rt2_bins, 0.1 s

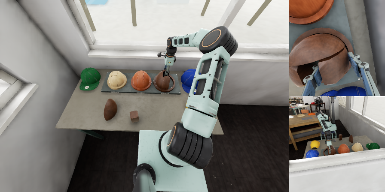R 646 -32 97, 0 0 -100, 100 0 0, 65. Base. Camera -11 137 730, 53 2 -85, 4 -100 0

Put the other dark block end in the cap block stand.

0 129 128 126 128 128 128 162 128 128 128
